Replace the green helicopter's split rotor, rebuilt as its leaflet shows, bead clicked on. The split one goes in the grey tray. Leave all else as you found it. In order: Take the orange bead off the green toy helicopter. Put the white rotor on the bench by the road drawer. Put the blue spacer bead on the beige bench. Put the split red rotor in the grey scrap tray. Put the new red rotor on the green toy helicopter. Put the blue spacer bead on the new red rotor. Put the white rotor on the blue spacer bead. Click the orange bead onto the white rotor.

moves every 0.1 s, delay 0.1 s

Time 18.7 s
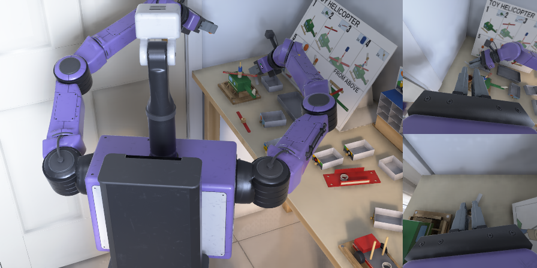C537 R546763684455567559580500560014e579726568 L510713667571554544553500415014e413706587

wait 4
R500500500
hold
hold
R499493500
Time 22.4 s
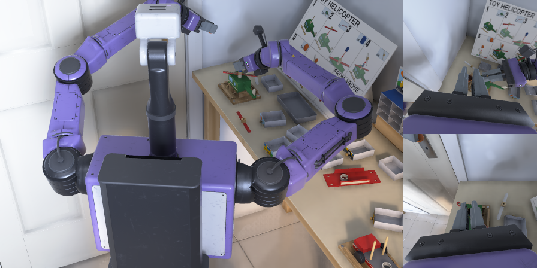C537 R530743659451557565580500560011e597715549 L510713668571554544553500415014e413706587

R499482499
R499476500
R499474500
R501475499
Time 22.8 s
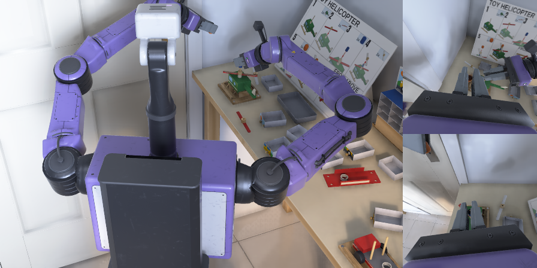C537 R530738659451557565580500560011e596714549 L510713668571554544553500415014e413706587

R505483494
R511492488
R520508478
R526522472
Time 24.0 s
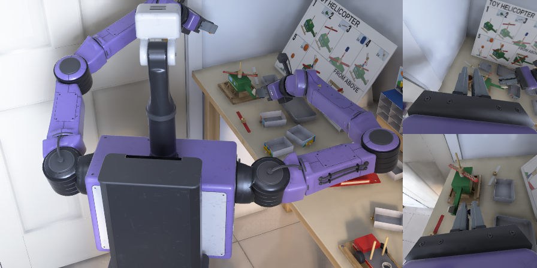C537 R548757639451557566580500560011e609725526 L510713667571554544553500415014e413706587

R502511497499500500500
R501505498
R500502499
hold
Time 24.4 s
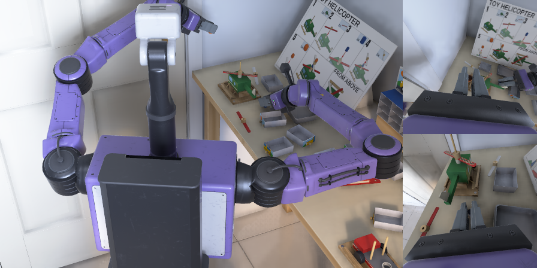C537 R550763637451558565580500560011e610727524 L510713668571554544553500415014e413706587

hold
hold
R500500500500500500529
hold
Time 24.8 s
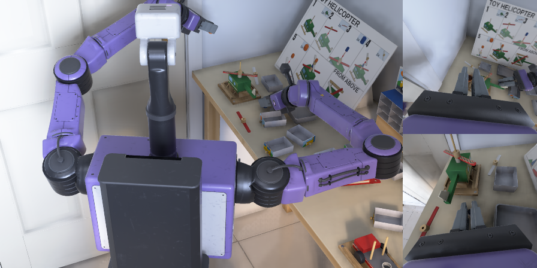C537 R550763637451558565580500560012e610727524 L510713668571554544553500415014e413706587

hold
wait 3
R503494497
R507487493
R513475492500499500500
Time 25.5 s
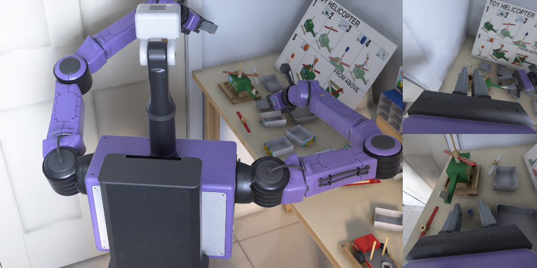C537 R550763637451558565580500560040e610727524 L510713668571554544553500415014e413706587

R517467496
R514463510500498500500
R505465524500497500500
R489470537500496500500
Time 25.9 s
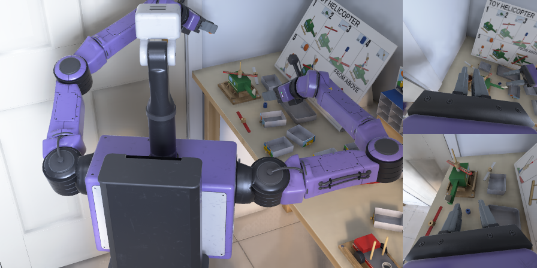C537 R555753636450558565579500561040e611726521 L510713667571554544553500415014e413706587

R474477542500496500500
R460485540501496500500
R452491535501497500500
R451498527501498500500
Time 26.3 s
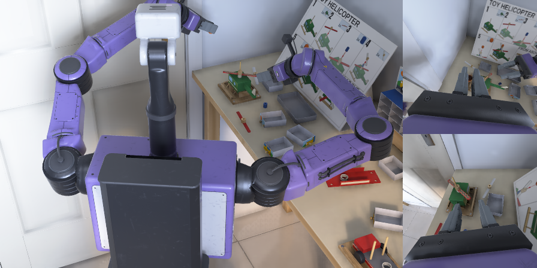C537 R549744649447558562576500565040e605720536 L510713668571554544553500415014e413706587

R455503520
R467506513
R479506509
R490505505500500500500
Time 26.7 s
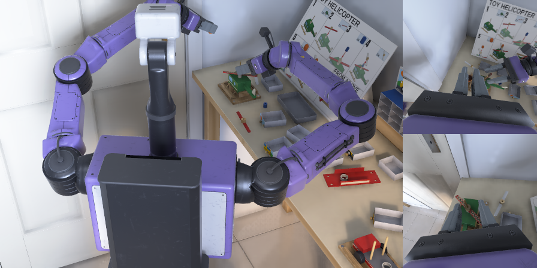C537 R533744657445558561575500567040e598716547 L510713668571554544553500415014e413706587

R495503502
hold
hold
hold
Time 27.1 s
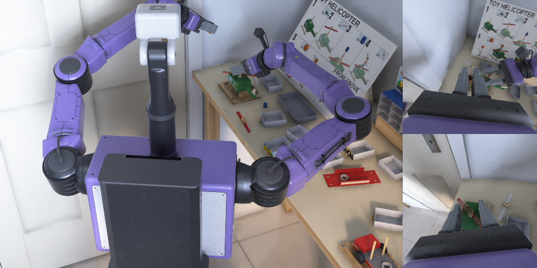C537 R530745659445558561575500567040e597716549 L510713668571554544553500415014e413706587

hold
R500500500500500500460
hold
hold
hold
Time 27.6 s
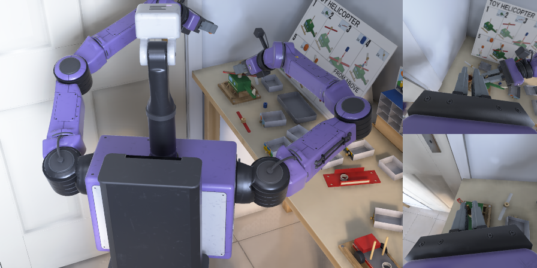C537 R530745659445558561575500567014e597716550 L510713668571554544553500415014e413706587

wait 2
R500494500
R500486500
R500476500
R500470500
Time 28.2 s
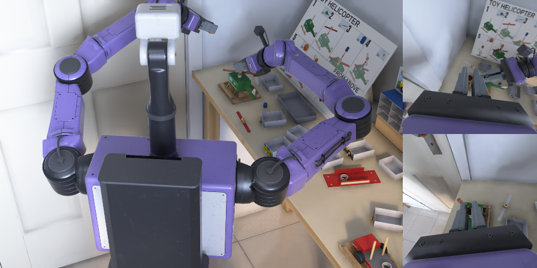C537 R530743659445558561574500567014e596716549 L510713668571554544553500415014e413706587

R500465500
R500465499
R506468496500501500500
R514476492500503500500
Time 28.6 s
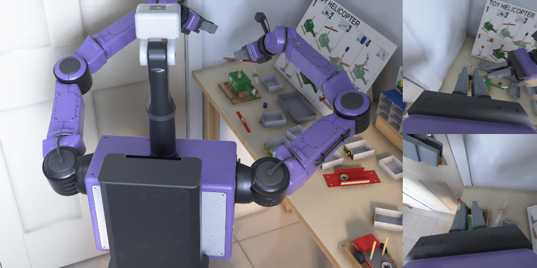C537 R531731659445558561575500567014e595712550 L510713668571554544553500415014e413706587

R527490485500508500500
R537503479500513500500
R540513477500518500500
R537517479500520500500
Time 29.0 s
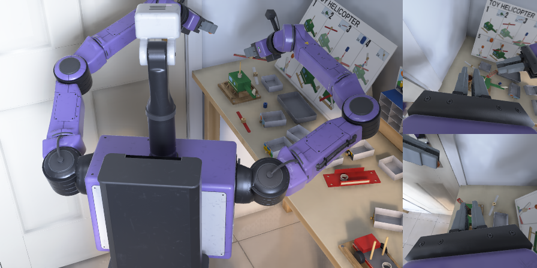C537 R540728653452557567581500558014e599711543 L510713668571554544553500415014e413706587

R533519482500521500500
R530519483500521500500
R530519484499522500500
R529519484499522500500
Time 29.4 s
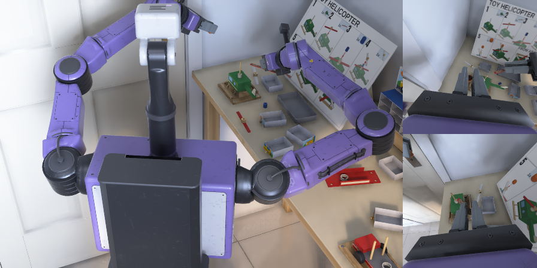C537 R552734646471557577593500536014e605714531 L510713668571554544553500415014e413706587

R529520485500522500500
R529521484500522500500
R532524483500522500500
R534526481500521500500
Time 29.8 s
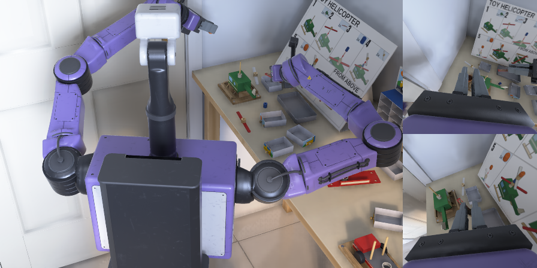C537 R562741641492557582600500510014e608717524 L510713668571554544553500415014e413706587

R534529480500518499500
R532530481499515499500
R524525486
R515519492499505500500
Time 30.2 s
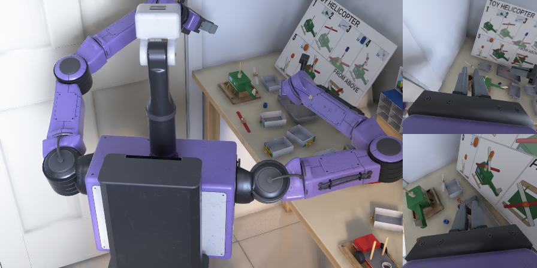C537 R574751634509557582599500489014e611724517 L510713667571554544553500415014e413706587

R507511496
hold
hold
R500501500
